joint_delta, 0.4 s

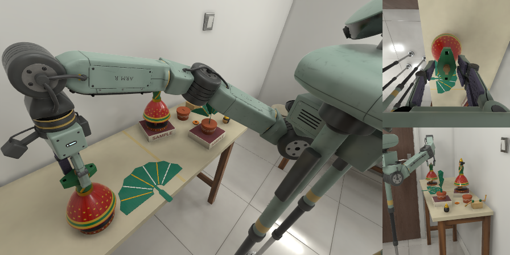R joints -53 113 -92 52 -70 103 -6, 330 627 1007, 0 0 -100, 92 39 0, 51. Torso joints 602. Base. Camera -19 547 1377, 68 -41 -60, -44 -89 11

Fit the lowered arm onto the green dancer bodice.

R494510503482503514492501
